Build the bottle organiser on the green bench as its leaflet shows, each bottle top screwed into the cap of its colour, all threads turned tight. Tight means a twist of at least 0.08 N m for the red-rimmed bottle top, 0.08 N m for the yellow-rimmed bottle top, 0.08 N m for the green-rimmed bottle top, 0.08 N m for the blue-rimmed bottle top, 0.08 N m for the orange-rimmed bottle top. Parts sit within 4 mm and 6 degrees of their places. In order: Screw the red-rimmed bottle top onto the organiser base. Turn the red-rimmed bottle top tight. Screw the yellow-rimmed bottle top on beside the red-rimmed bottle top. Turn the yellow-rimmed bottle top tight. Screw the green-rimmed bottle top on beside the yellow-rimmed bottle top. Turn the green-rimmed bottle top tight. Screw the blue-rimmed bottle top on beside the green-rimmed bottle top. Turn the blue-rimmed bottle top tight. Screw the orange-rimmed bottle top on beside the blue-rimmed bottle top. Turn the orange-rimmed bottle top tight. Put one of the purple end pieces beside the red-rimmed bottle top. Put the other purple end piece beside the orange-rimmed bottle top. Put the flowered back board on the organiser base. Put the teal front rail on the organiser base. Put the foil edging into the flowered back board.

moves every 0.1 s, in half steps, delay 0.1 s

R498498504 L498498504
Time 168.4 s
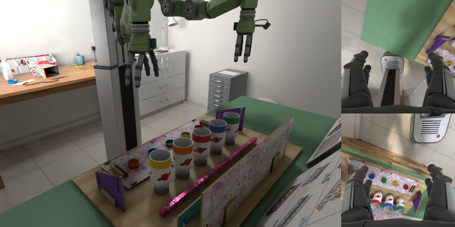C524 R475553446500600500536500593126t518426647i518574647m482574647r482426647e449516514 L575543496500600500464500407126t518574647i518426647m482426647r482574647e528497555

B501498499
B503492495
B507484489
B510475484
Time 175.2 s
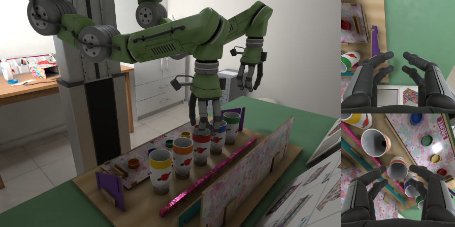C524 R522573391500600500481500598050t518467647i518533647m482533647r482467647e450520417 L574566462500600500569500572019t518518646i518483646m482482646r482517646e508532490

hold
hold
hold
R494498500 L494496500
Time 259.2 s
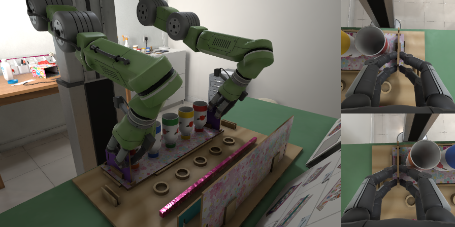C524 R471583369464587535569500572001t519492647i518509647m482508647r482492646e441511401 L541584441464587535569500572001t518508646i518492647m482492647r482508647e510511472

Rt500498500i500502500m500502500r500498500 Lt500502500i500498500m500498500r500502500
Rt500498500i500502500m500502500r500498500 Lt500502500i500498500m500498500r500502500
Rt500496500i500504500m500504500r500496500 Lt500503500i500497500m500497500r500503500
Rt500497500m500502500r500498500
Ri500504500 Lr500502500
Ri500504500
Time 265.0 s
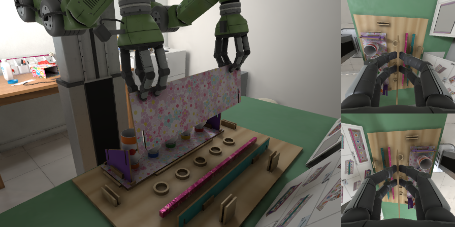C524 R485539365510599490429514569000t519493647i518507647m482507646r482493646e427503418 L544539427511599489571484432000t518507646i518492646m482492646r482507646e494506486

R433532563499500499500 L437532562503500503500
R469566528510500510500 L471566528513502513500
R503580497518500519500 L503578497518500519500
R520568480518500519500 L520568480518500519500
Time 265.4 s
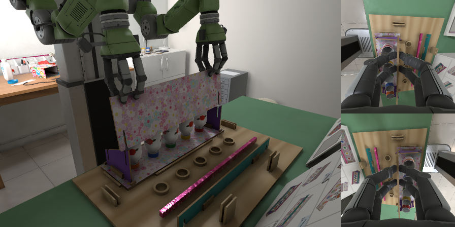C524 R474548376508599492428511569000t519493647i518507647m482507646r482493646e414510429 L533548437507599492571489431000t518507646i518492646m482492646r482507646e484514498

R519542482513500513500 L519544482513500513500
R506516494
R494500506e509526494
Re507526496
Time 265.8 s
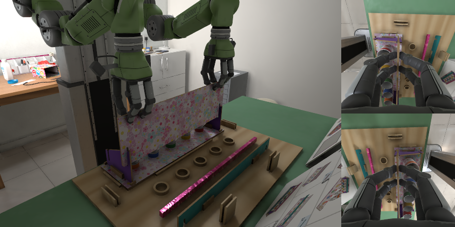C524 R478556373500600500428500569000t519493647i518507647m482507646r482493646e420510423 L537556434499600500572500431000t518507646i518492646m482492646r482507646e489514492

Re510526493
hold
R503502494 L504502496
R506502494 L504504493
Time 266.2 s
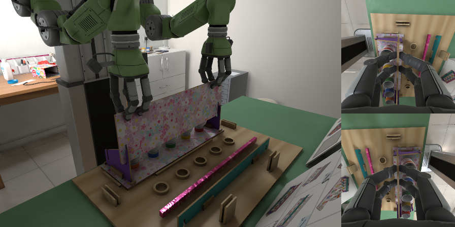C524 R476555374500600499428501569000t519493647i518507647m482507646r482493646e420510424 L536555435500600499572499430000t518507646i518492646m482492646r482507646e489514492

R504500496
L499498501
hold
R496498504500502500500
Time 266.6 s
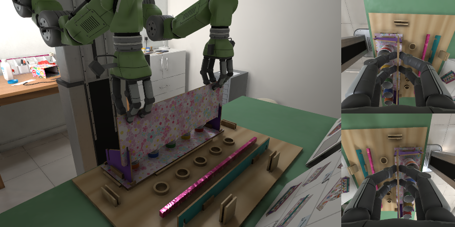C524 R478556373500600499428500569000t519493647i518507647m482507646r482493646e421510423 L537556434500600500572500430000t518507646i518492646m482492646r482507646e489514492

hold
hold
hold
R500502500 L500502500
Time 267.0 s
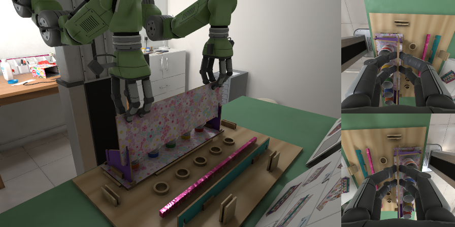C524 R477556373500600500428500570000t519493647i518507647m482507646r482493646e421510423 L536556434500600499572500430000t518507646i518492646m482492646r482507646e489514492

R499506501 L499506499
R496510501 L497510500
R497512503 L497514503
R499516504 L499516501
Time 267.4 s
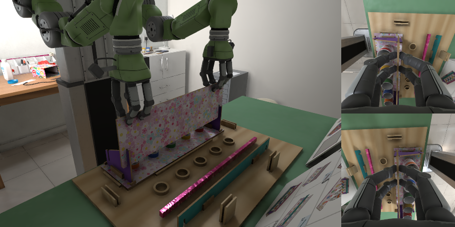C524 R477558373500600500428500570000t519493647i518507647m482507646r482493646e421511423 L536558434500600499572500430000t518507646i518492646m482492646r482507646e489515491

R499520501 L499520501
R499528501 L499526501500500500500
R499530501 L499532501
R499530501 L499532501
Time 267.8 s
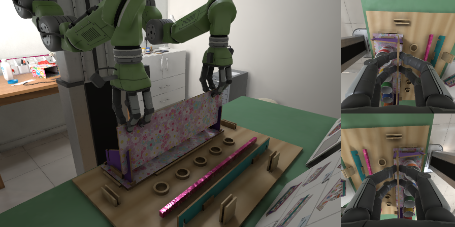C524 R477563373500600500428500570000t519493647i518507647m482507646r482493646e420514424 L537563434500600500572500430000t518507646i518492646m482492646r482507646e489518492

R497530503 L497528503
R499524504 L497522503
R499516504 L499516501
R499508501 L499510501
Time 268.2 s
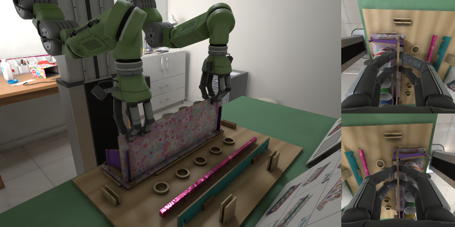C524 R477569373500600500428500570000t519493647i518507647m482507646r482493646e420517424 L536569434500600500572500430000t518507646i518492646m482492646r482507646e488521492

R499504501 L499504501
hold
hold
R499498501
hold
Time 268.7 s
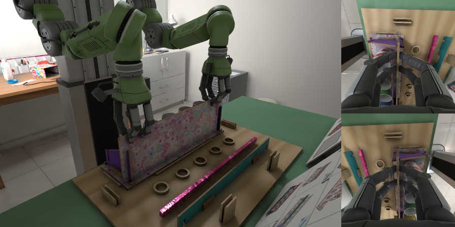C524 R477570373500600499428501570000t519493647i518507647m482507646r482493646e420517424 L536570434500600499572500430000t518507646i518492646m482492646r482507646e488521493

R500500500
hold
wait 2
R499498501 L499496501
hold
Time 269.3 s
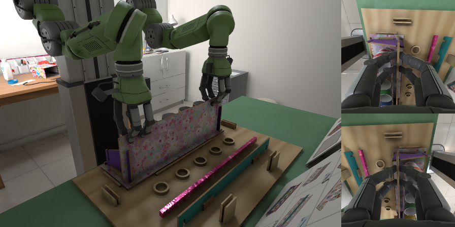C524 R477570373500600499428500570000t519493647i518507647m482507646r482493646e420517424 L536570434500600500572500430000t518507646i518492646m482492646r482507646e488521493

L499498501
hold
Rt500509496i500487494m500488495r500511495 Lt500493497i500511495m500512495r500489495
Rt500502499i500498499m500498499r500502499 Lt500499499i500502499m500502499r500498499
Rt500499500i500501500m500501500r500499500 Lt500501500i500499500m500499500r500501500
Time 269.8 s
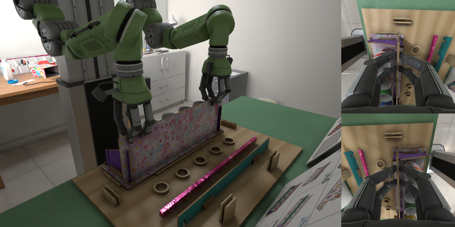C524 R477570373500600499428500570000t519492647i518508647m482508647r482492646e420517424 L536570434500600500572500430000t518507646i518492646m482492646r482507646e488521493

R499500501t500499500i500501500m500501500r500499500 Lt500501500i500499500m500499500r500501500
Rt500498500i500501500m500501500r500498500 Lt500502500i500498500m500498500r500501500
Rt500498500i500502500m500502500r500498500 Lt500502500i500498500m500498500r500502500
Rt500496499i500504499m500504499r500496499 Lt500502500
Rr500498500 Lm500498500r500503500
Rt500498500m500502500 Lt500502500i500499500
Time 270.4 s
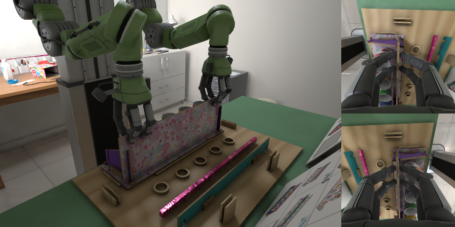C524 R477570373500600500428500570008t519488646i518511647m482511646r482488646e420517424 L536570434500600500572500430006t518511646i518489646m482489647r482510647e488521493

Lr500502500
R499492501 L499492501i500499500
R497476503 L499476501r500501500
R503466494r500499500 L507466496
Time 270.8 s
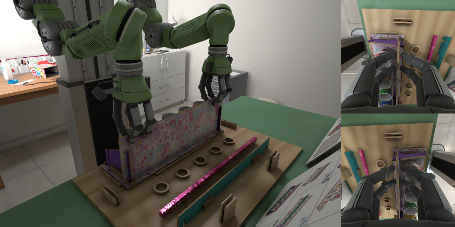C524 R477569373500600500428500570011t519487647i518513646m482513647r482488646e420517424 L536569434500600500572500431009t518512646i518488646m482487647r482512647e488521493

R522466473 L527466479
R542478451500498500500 L550478462
R556500431 L571502450
R559524423t500497500i500504500m500504500r500496500 L580526444t500505500i500496500m500496500r500504500
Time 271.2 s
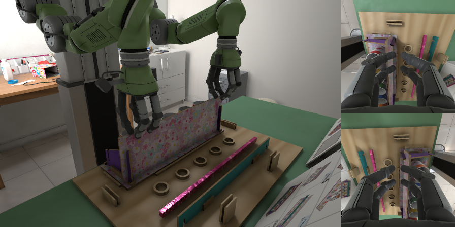C524 R483563366500600500428500569011t519487647i518513646m482513647r482487646e426514418 L544563428500600500572500430009t518512646i518487646m482487647r482513647e494517487

R555544424 L577546450
R545556431t500497500 L570558460
R535562441 L560562470
R527560451 L550558477
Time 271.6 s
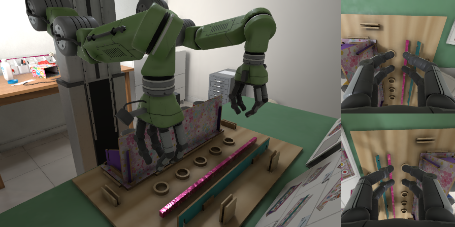C524 R495574349499600501428499569018t519483647i518517646m482516647r482483646e439514405 L561574417499600501572501430017t518517646i518484646m482484647r482516647e507517474

R519548462 L538548482
R513534473 L526532489
L511516497
R500504500
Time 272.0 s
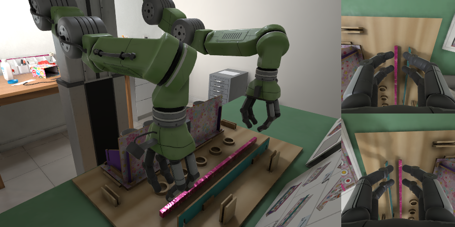C524 R499583341500600500428500569018t519483647i518517646m482517647r482483646e445514397 L569583413499600500572501430018t518517646i518483646m482483647r482517647e514517468

hold
hold
hold
R499498501
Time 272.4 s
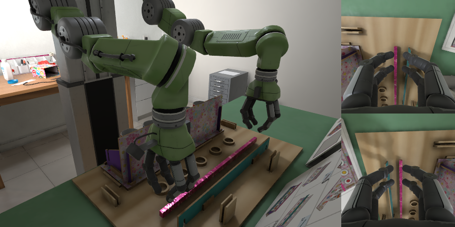C524 R499583341500600500428500569018t519483647i518517646m482517647r482483646e445514397 L569584414500600500572500431018t518517646i518483646m482483647r482517647e514517469

R497498503 L499498501
L497498503
hold
hold
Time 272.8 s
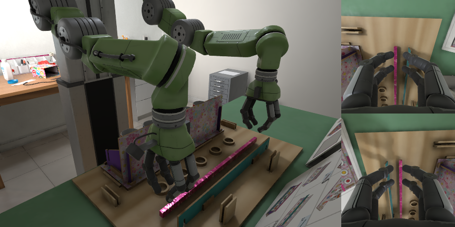C524 R499583341500600500428500569018t519483647i518517646m482517647r482483646e445515397 L569584414500600500572500431018t518517646i518483646m482483647r482517647e514517469

hold
R502506482 L518506499
R505516459t500502500i500498500m500498500r500502500 L541516496t500498500i500502500m500502500r500498500
R506528446t500504499i500496499m500495499r500504499 L554528495i500504499m500505499r500496499
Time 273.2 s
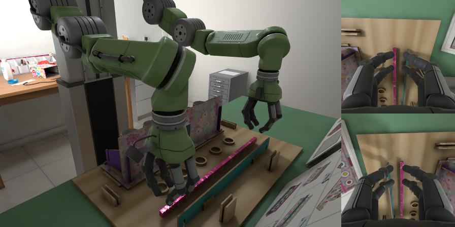C524 R499584339500600499428500569018t519483647i518517646m482517647r482483646e446514396 L572585414500600500572500430018t518517646i518483646m482483647r482517647e515517468

R505536448t500503500i500498500m500498500r500501500 L552536496t500494498i500509497m500510496r500490496
R503538469t500501500m500499500r500501500 L531536498t500497500i500503500m500503500r500497500
R499534490t500504498i500494498m500494498r500506498 L510534502t500499500i500502500m500502500r500498500
R494520503t500502500i500499500m500498500r500501500 L497520506t500496499i500506498m500506498r500494498
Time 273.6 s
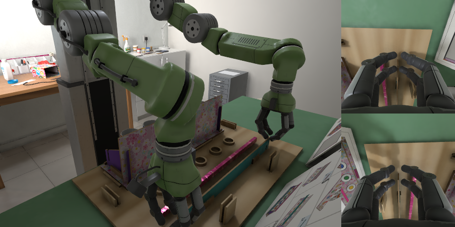C524 R501593329500600500428499569013t519486647i518515646m482514646r482485646e451511387 L581593412499600500572501430008t518513646i518489645m482490645r482511645e524513463

R494504506t500504501i500497501m500496501r500503501 L496504504t500490495i500515493m500515493r500485493
Ri500498501m500498501r500502501 Lt500488495i500516492m500517492r500484492
Rt500505500i500496500m500496500r500503500 Li500511495
Rt500506500i500495500m500495500r500505500 L499498501t500499500i500502500m500507498r500494498
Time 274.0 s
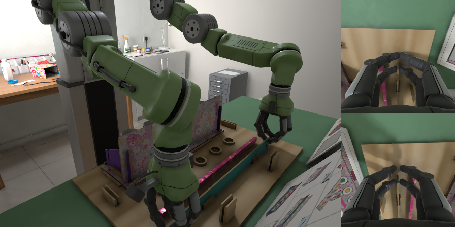C524 R500595330500600499428500569004t519491647i518511646m482510647r482489646e451511386 L581595413500600500572500430000t518508644i518496642m482493644r482508644e525513463

R500498500i500496500m500495500 Lt500504502i500495503m500500501r500500501
R499494501i500496500m500501500r500499500 L499494501m500501500
R497488503t500504498i500495498m500494497r500505498 L497488503t500502501i500497501
R499468504 L497468503501500499500t500495498i500506497m500508496r500492496
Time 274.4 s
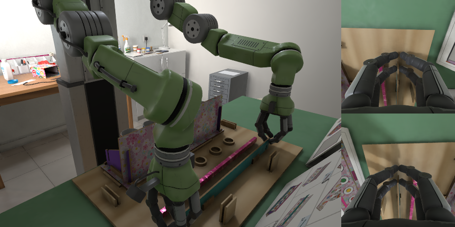C524 R501594330500600500428500569000t519495647i518508647m482508647r482490647e451511386 L581594412500600500572500431003t518511645i518492645m482491646r482509645e524513463

R496444507499500501500 L494444506503500497500t500490495i500513493m500515492r500485492
R480426522497500503500r500505498 L479426521503500497500t500490495i500513493m500516492r500484492
R464416541496500504500 L463416539504500496500t500495498i500507497m500512495r500489495
R450416560494500506500 L447416557507500496500t500503501i500496502m500501500r500499500
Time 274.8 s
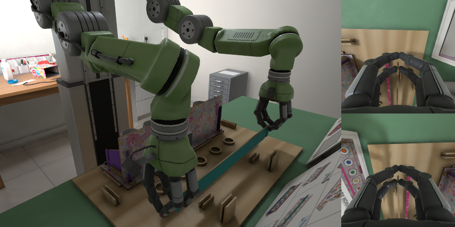C524 R498582332499600498428501569000t519495647i518508647m482507647r482491646e448511390 L578582415502600501572499431000t518507644i518496643m482493644r482508644e521514466

R438420571496500507500 L437420570507500496500t500504501i500495502r500500501
R435426574496500507500e453488563 L434426573507500496500m500501500r500499500
R437430573496500507500t500503498i500496498 L433430571509500497500t500499500i500501500m500504498r500495498
R434440576497502508500 L431440573509500497500t500493498i500509496m500512495r500488495
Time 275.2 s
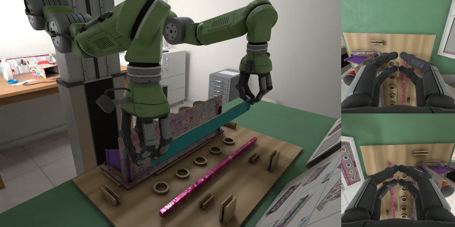C524 R485564347496600492428502569000t519495647i518508647m482507647r482491646e436512405 L565564430507600505572499431003t518511645i518492645m482492645r482509645e507516477

R428452578497502508500 L427452574509500497500t500490496i500514493m500516492r500484492
R424472580499500507500t500502499e437506567 L421472577507500499500i500512494
R426494576e437518564 L423494575504500499500t500500499i500502499m500506497r500494497e430494566
R443518559500500503500 L441518557t500504501i500495502m500501500r500499500
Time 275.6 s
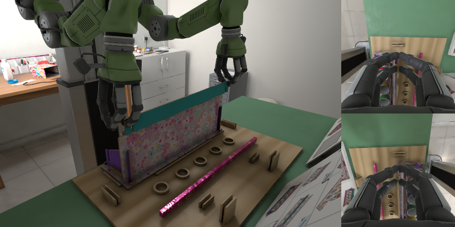C524 R469556364492599489428502570000t519495646i518508646m482507647r482491646e422511421 L549556446510599509572499430000t518507644i518496643m482493645r482508645e492514491

R463532536 L464532535r500499500
R484528515 L484526515m500501500r500499500
Lt500496499i500505498m500508496r500492496
Lt500491496i500513493m500515492r500485492
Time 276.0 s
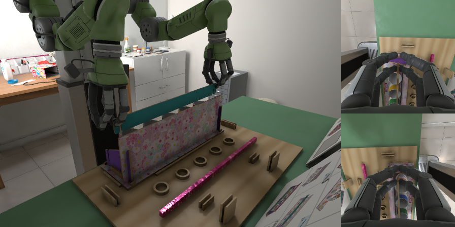C524 R462560370491599489428501570000t519495646i518508646m482507647r482491646e414515429 L542560453510599509572499431003t518511645i518491645m482491646r482509646e483516499

Lt500490496i500514493m500516492r500484492
Lt500493497i500511495
Lt500501500i500500501m500505498r500495498
Lt500505501i500495502m500501500r500500501
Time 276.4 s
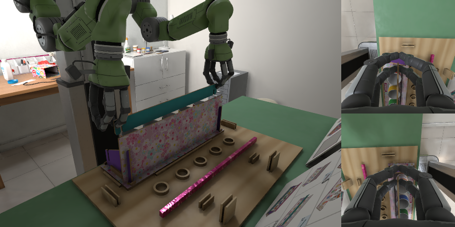C524 R463560370491599490428501570000t519495646i518508646m482507647r482491646e414515429 L543560453510599510572500431000t518507644i518496643m482493645r482508644e483516499

Ri500497499 Lt500504501m500501500 B499500500
Lt500500501i500499500m500504498r500496498 B498500500
Lt500493498i500509496m500511495r500488494 B496499500
Ri500497498 Lt500490496i500514494m500516492r500483492 B494499500
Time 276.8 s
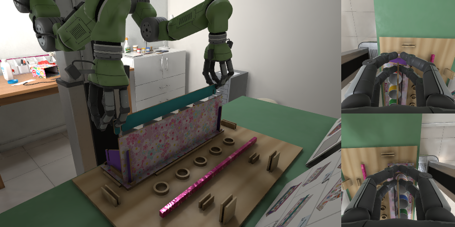C524 R462560370491599490428501570000t519495646i518508646m482507647r482491646e414515429 L542560453510599510572500431002t518510645i518492644m482492645r482509645e483516500

R496498504500500500500 L494498503t500491496i500512494 B493499500
Lt500499499i500501499m500507497r500494497 B492499500
Lt500504501i500495502m500501500r500500501 B491498500
Li500495502r500499500 B491498500
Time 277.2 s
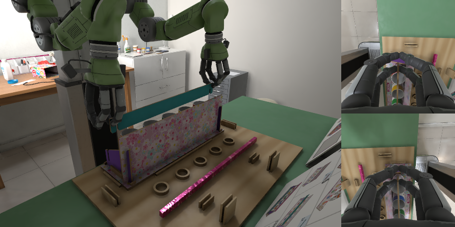C524 R459560373490599490428500570000t519495646i518508646m482507647r482491646e411515431 L539560455510599510572500431000t518508644i518495643m482493645r482508645e480516502

Lm500501500r500499500 B491498500
Lt500496499i500505498m500508496r500491496 B490499500
Lt500490496i500513494m500515492r500485492 B490499500
Lt500490496i500514494m500516492r500484492 B491498500
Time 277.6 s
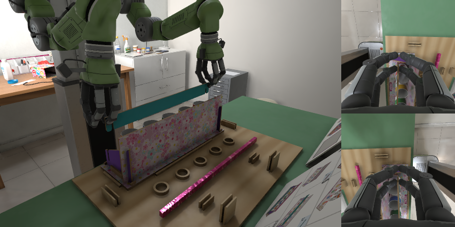C524 R456561375490599490428500570000t519495646i518508646m482507647r482491646e408515433 L536560457510599510572500431000t518509644i518494644m482492645r482508645e477516504

Lt500496498i500507497m500511495r500489495 B492498500
Lt500503501i500496502m500501500r500499500 B492499500
Lt500504501i500495502r500499500 B493499500
Lm500501500r500499500 B495499500
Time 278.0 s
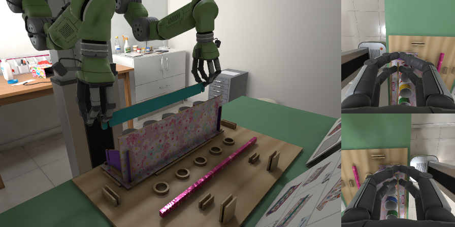C524 R453560377491599490428500570000t519495646i518508646m482507647r482491646e405515435 L532560460510599510572500431000t518509645i518494644m482492645r482509645e473516506

Lt500497499i500504498m500508497r500492497 B497499500
Lt500491496i500513493m500515492r500485492 B498500500
Lt500490496i500514493m500516492r500484492
Lt500494497i500508496m500513493r500487493 B497500500
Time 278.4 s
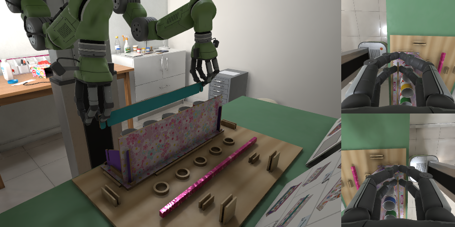C524 R451560378491599490428500570000t519495646i518508646m482507647r482491646e403515436 L531560460510599510572500431000t518508644i518496643m482493645r482508645e472516507

Lt500502501i500498502m500503499r500497499 B495499500
Lt500504502i500495503m500501500r500499500 B494499500
Li500495502m500501500r500499500
Lt500499500i500501499m500506498r500494498
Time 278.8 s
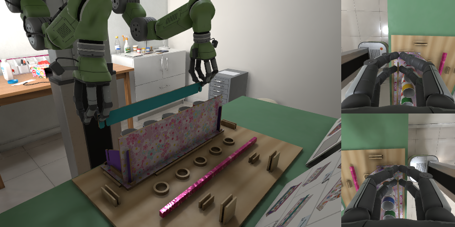C524 R450560379490599490428500570000t519495646i518508646m482507647r482491646e402515437 L530560461510599510572500431001t518510645i518493645m482492645r482509646e471516508

Lt500492497i500510495m500513494r500487494
Lt500490495i500514493m500516492r500484492
Lt500493496i500510495m500514492r500485492
Ri500496499 Lt500501500i500499500m500504498r500495498
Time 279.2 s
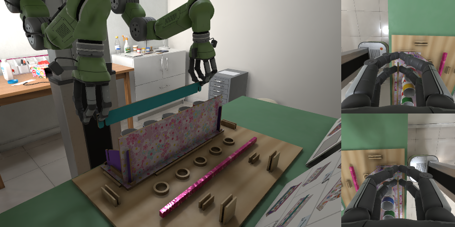C524 R450560379490599490428500570000t519495646i518508646m482507647r482491646e402515437 L530560461510599510572500431000t518507644i518496643m482493645r482508645e470516508

Lt500504501i500495502m500500499r500499500
Lm500501500
Li500497501m500502499r500498499
Lt500495498i500507497m500510496r500491495
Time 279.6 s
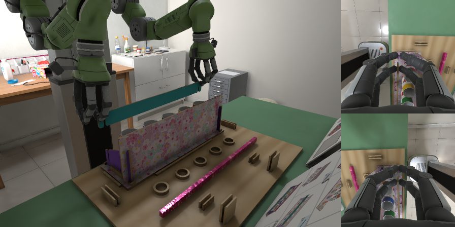C524 R450560379491599490428500570000t519495646i518508646m482507647r482491646e401515437 L530560461510599510572500431003t518511645i518492645m482491645r482509646e470516508

Lt500490496i500514493m500517492r500484492
Lt500490496i500514494
Lt500494498i500508496m500514494r500487494
Lt500502501i500498501m500503499r500497499
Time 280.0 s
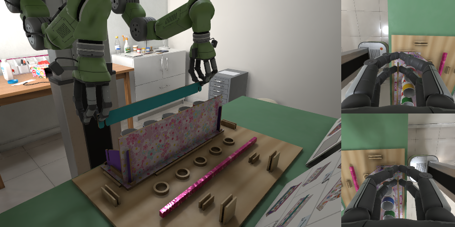C524 R450560379490599490428500570000t519495646i518508646m482507647r482491646e402515437 L530560461510599510572500431000t518507644i518496643m482493645r482508645e470516508

Lt500504501i500495502m500501500r500499500
Lt500504501i500495502m500501500r500499500
Lt500501500i500499500m500504498r500497498
Lt500494498i500508497m500511495r500489495
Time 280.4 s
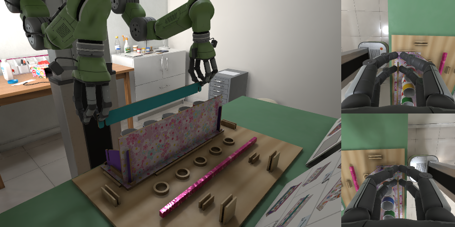C524 R450560379490599490428500570000t519495646i518508646m482507647r482491646e402515437 L530560461510599510572500431003t518511645i518492645m482491646r482509646e470516508

Lt500489496i500514493m500516492r500484492
Lt500491496
Lt500499500i500502499m500508497r500493497
Lt500504501i500495502m500501500r500499500
Lt500504501
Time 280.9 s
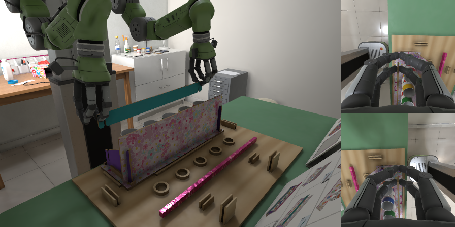C524 R450560379490599490428500570000t519495646i518508646m482507647r482491646e402515437 L530560461510599510572500431000t518508644i518495643m482492645r482508645e470516508

R499508501501500499500 L500508500499500501500m500501499r500499499
R499530499504500496500 L504530496496500504500t500497498i500504498m500507496r500493496
R500552497507500493500 L507552496494500506500t500491496i500512494m500514493r500485493
R500564497509500492500 L504564499491500508500t500490496i500514493m500516492r500484492
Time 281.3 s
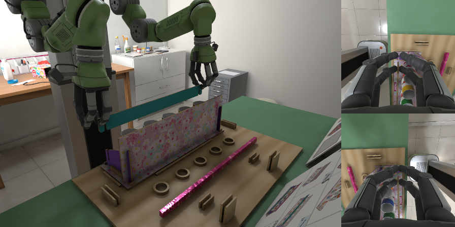C524 R450565379492599492428500570000t519495646i518508646m482507647r482491646e402516437 L530565461507599508572500431000t518509644i518494644m482492645r482508645e471517508

R499562499509500492500 L501564501490500507500t500495498i500508496m500512494r500488494
R497552500506500492500 L500552503491500506500t500503501i500497501m500503499r500498499
R496540501504500493500 L497540503493500504500t500504502i500495502m500501500r500500501
R496530501503500494500 L497532503494500503500m500501500r500499500
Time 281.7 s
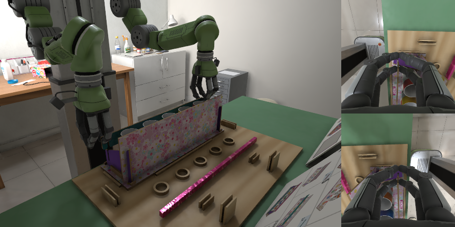C524 R450578378498600498428500570000t519495646i518508646m482507647r482491646e401522437 L531578460502600502572500431000t518509644i518494643m482492645r482509645e471523508

R497526503503500497500 L499524501494500503500t500498499i500503499m500507497r500493497
R499522501503500497500 L500520503497500503500t500491496i500512495m500514493r500485493
R500520500 L500520503t500490496i500514494m500516492r500484492
R499522501 L499524501t500495498i500508496m500512494r500487494
